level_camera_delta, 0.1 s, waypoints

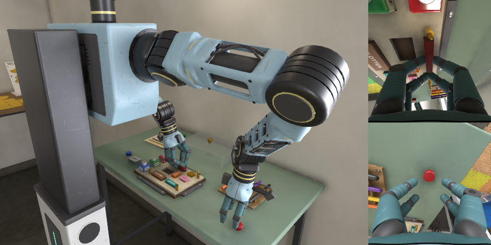R 140 516 619, -13 99 7, -47 0 -88, 45, tips 19 -30 131, 19 31 131, -19 30 131, -19 -30 131. L -13 513 913, 31 94 -14, 72 -13 69, 8, tips 19 11 130, 19 -13 131, -19 -5 128, -19 5 128. Base. Camera 557, 0 35 94, 100 0 0

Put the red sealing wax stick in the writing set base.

R500500500500500500501t500501500i500500500m500501500r500499500 L500504499500499500492t500480490i500532481m500521487r500480487 B500500500
